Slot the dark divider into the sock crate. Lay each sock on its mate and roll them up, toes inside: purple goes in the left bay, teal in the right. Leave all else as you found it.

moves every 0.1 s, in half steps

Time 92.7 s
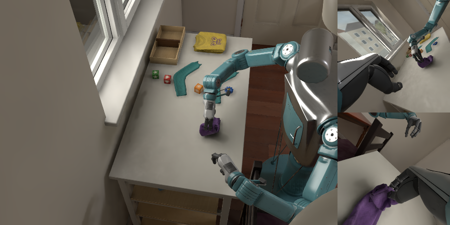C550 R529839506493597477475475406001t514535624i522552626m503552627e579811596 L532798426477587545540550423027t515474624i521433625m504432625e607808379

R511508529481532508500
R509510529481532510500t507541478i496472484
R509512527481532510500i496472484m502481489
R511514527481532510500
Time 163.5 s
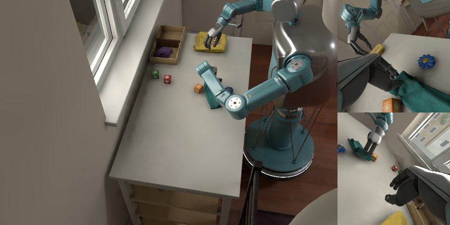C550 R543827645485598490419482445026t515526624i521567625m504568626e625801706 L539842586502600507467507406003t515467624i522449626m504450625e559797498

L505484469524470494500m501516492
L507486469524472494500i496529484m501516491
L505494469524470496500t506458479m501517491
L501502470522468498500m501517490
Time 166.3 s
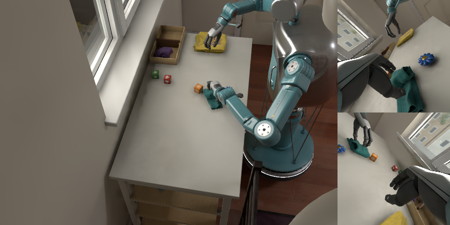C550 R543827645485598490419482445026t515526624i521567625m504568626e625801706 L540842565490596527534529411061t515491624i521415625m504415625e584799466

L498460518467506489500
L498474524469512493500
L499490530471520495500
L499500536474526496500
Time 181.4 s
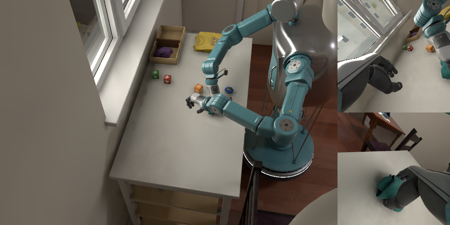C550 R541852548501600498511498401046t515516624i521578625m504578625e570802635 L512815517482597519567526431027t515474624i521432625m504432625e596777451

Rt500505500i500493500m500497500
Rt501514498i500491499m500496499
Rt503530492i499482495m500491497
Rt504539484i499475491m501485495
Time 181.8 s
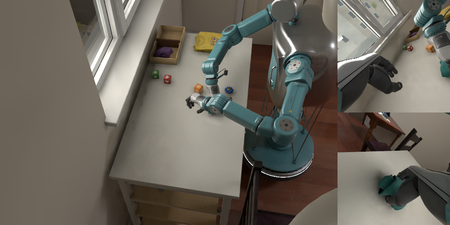C550 R541852548501600498511498401029t515526624i521568625m504572625e570802635 L512815517482597519567526431027t515474624i521432625m504432625e596777451

Rt503529488m501487497
Rt502514495i500488497m500492499
Rt501507498i500492498m500496500
Rt500502500i500495499m500497500
Rt499497502i500499501m500498501
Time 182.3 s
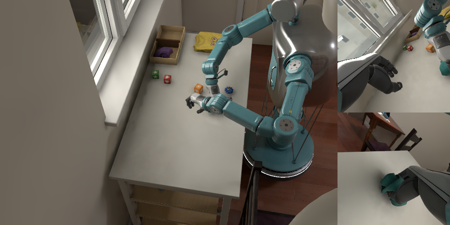C550 R541852548501600497511497401006t516539621i521559623m504562624e570802635 L512815517482597519567526431027t515474624i521432625m504432625e596777451

Rt499490503i500503502m500500501
Rt499493502
Ri500501500m500499500
hold
Ri500499500
hold
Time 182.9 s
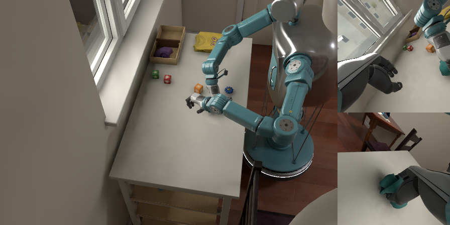C550 R541852548501600497511497401014t515532623i521561625m504562625e570802635 L512815517482597519567526431027t515474624i521432625m504432625e596777451

hold
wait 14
Re496492502
R500498500
R500494500e492486505
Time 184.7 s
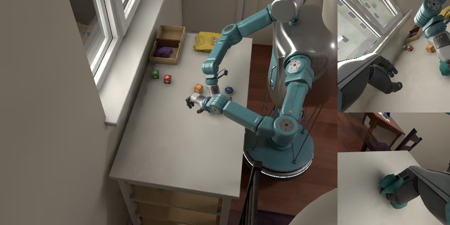C550 R541852548501600498511498401015t515531624i521561625m504562625e569801636 L512815517482597519567526431027t515474624i521432625m504432625e596777451

R500482500e489478507
R498466500e483466510
R500468500e485468507
hold
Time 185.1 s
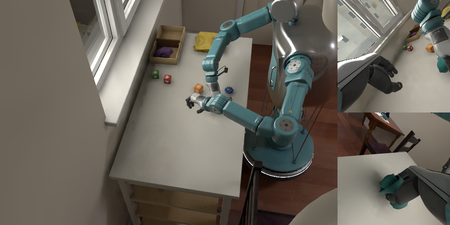C550 R541847548501600497511497401016t515530624i521561625m504561625e566795637 L512815517482597519567526431027t515474624i521432625m504432625e596777451

R500496500
hold
hold
R500462500
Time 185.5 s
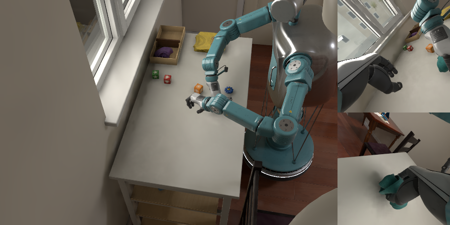C550 R541846548501600498511497401016t515530624i521561625m504561625e566795637 L512815517482597519567526431027t515474624i521432625m504432625e596777451

R498428502
R492424521500506502500
R484444544498514502500
R472468571496524502500 L500500500
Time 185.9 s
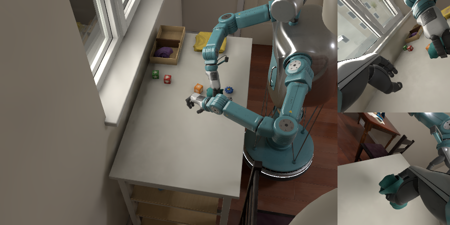C550 R539832555499600496504496400016t515530624i521561625m504561625e564789643 L512815517482597519567526431027t515474624i521432625m504432625e596777451

R462488592494532505500e511492595
R459496602494534505500
R459498604496534504500
R459498602496536504500
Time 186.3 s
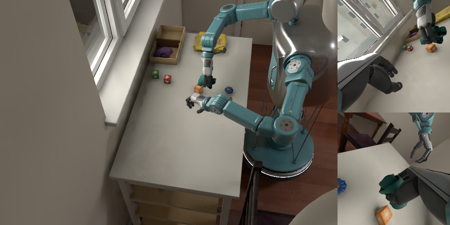C550 R530830576494600494479493403016t515530624i521561625m504561625e568788664 L512815517482597519567526431027t515474624i521432625m504432625e596777451

R459498604494536505500
R459498604494534505500
R457500604496534504500
R457500602497536506500e540492563
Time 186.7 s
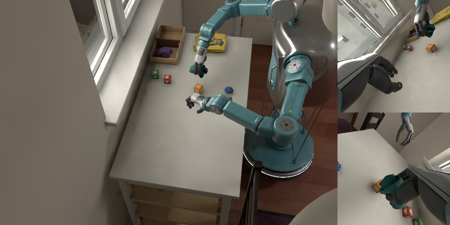C550 R522830596490599492458488410016t515530624i521561625m504561625e576788680 L512815517482597519567526431027t515474624i521432625m504432625e596777451

R459498602497536506500
R459498604496536504500
R459498602494536505500
R457498602495534507500
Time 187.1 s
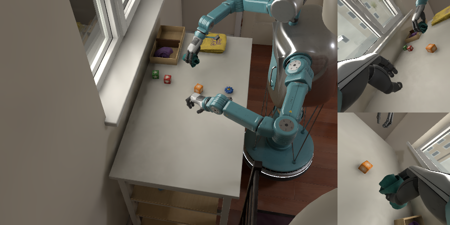C550 R511829620483598492434482427016t515530624i521561625m504561625e585787692 L512815517482597519567526431027t515474624i521432625m504432625e596777451

R459498602497534506500
R459498604496536504500
R459498602496536504500
R457498602495536507500e524492520
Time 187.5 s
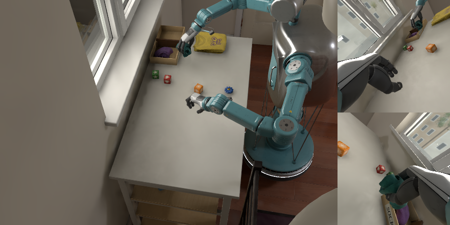C550 R502829642477597494418478448016t515530624i521561625m504561625e592787698 L512815517482597519567526431027t515474624i521432625m504432625e596777451

R457498602495536507500
R459498602497536506500
R459500602496536504500
R457498602496536504500
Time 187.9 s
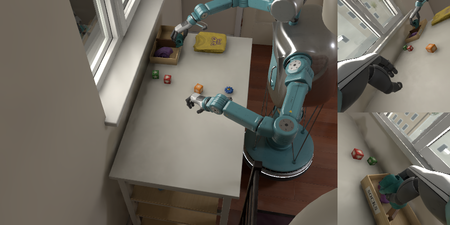C550 R494829662473596497409473469016t515530624i521561625m504561625e595786700 L512815517482597519567526431027t515474624i521432625m504432625e596777451

R457498602497536506500
R459498602495536507500
R459498602495534507500
R459498600497534506500
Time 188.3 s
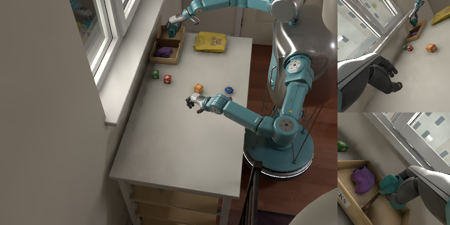C550 R484828687468595501405468497016t515530624i521561625m504561625e594787699 L512815517482597519567526431027t515474624i521432625m504432625e596777451

R460498594499534506500e474492484
R469498573498528504500e474492484
R479496552498518502500
R488498525498508502500
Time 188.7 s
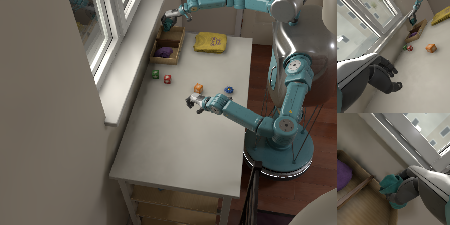C550 R478828701467594504407467515016t515530624i521561625m504561625e589786696 L512815517482597519567526431027t515474624i521432625m504432625e596777451

hold
hold
R500500498502500500500
hold
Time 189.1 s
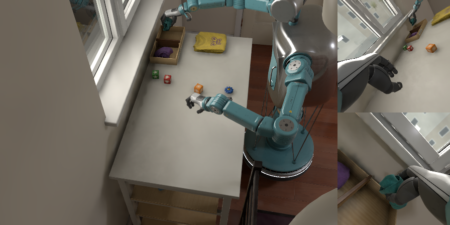C550 R477828701466594505407466515016t515530624i521561625m504561625e588786695 L512815517482597519567526431027t515474624i521432625m504432625e596777451

hold
hold
R500500500
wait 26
R500520500
R502544502
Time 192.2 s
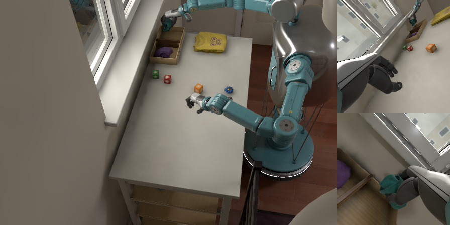C550 R477830701466594505407466515016t515530624i521561625m504561625e588787695 L512815517482597519567526431027t515474624i521432625m504432625e596777451

R502564502
R504570504
R510564501
R514552499
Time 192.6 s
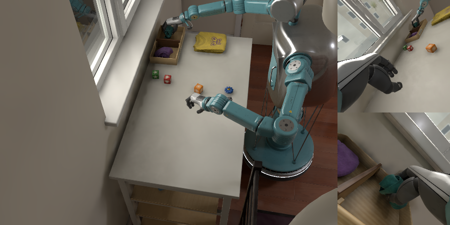C550 R479844702466594505407466515016t515530624i521561625m504561625e588792693 L512815517482597519567526431027t515474624i521432625m504432625e596777451

R514538499
R510528497
R506514499
hold
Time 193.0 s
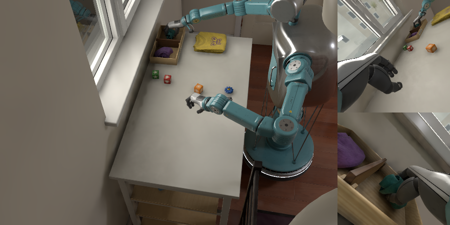C550 R481849701466594505407466515016t515530624i521561625m504561625e590795692 L512815517482597519567526431027t515474624i521432625m504432625e596777451

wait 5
Rt500494501i500506501m500506501
R500498500t500484501i500518501m500518501
Rt500477500i500524500m500522500
Rt500478500i500519499m500519500
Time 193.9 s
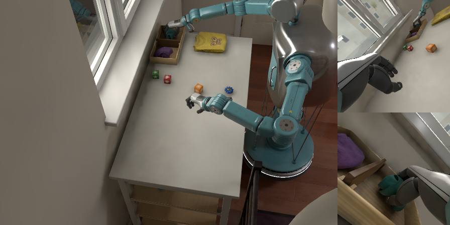C550 R481848701466594505407466515041t515521624i521577626m504577626e590795693 L512815517482597519567526431027t515474624i521432625m504432625e596777451

Rt500480499
Rt500483499
Rt500484499
Rt500486499
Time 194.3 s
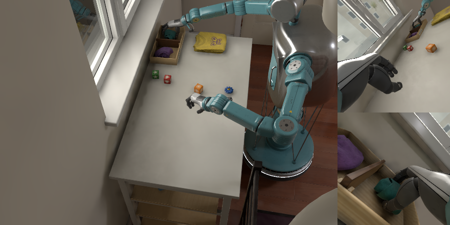C550 R481847701466594505407466515063t515509624i521587625m504587626e590795693 L512815517482597519567526431027t515474624i521432625m504432625e596777451

Rt500487499
Rt500488499
R502512500
R502512500t500498500i500497500m500499499
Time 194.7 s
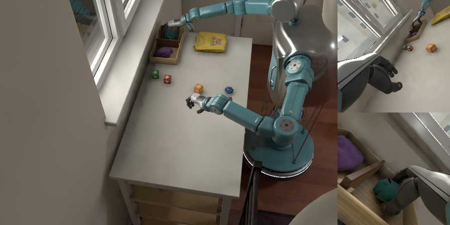C550 R481847701466594505407466515068t515504624i521587625m504587626e590794693 L512815517482597519567526431027t515474624i521432625m504432625e596777451

R502510500t500506501i500494500m500497499
R502508502t501511501i499492500m500496499
Rm500496500
R498504500t500506500i500496500m500496500
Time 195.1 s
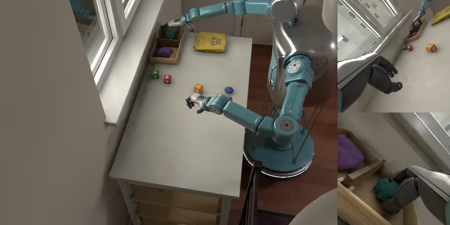C550 R481847701467594505407466515054t516512625i521580625m504583625e590795693 L512815517482597519567526431027t515474624i521432625m504432625e596777451

R500498498i500497500m500496500
R500490498m500496500
R500478500i500498500
R500464500m500497500
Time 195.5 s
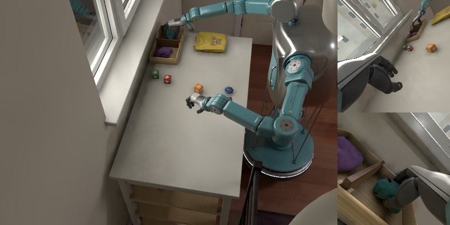C550 R481845701466594505407466515048t515514624i521577625m504579625e590794694 L512815517482597519567526431027t515474624i521432625m504432625e596777451

R506444499
R518428498t500501500i500499500
R538422495e542466542
R557428491t500496500i500507500m500506501e559466549
